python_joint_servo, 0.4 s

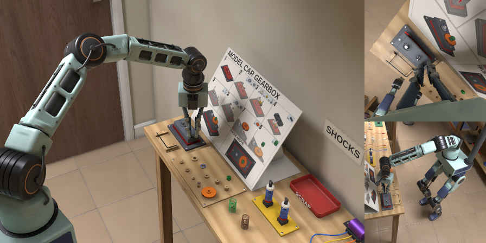R joints -29 62 -43 68 42 66 117, 652 71 57, 0 0 -100, 73 -68 0, 11. Torso joints 362. Base. Camera -190 -873 1104, 50 60 -62, 76 -65 -1
arm.servo_j([-0.505, 1.078, -0.759, 1.188, 0.729, 1.143, 2.049])
arm.gripper.move(0.011)
torso.move(0.362)
base.move(0.000, 0.000, 0.000)

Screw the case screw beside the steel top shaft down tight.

arm.servo_j([-0.450, 1.046, -0.640, 1.167, 0.610, 1.114, 1.500])
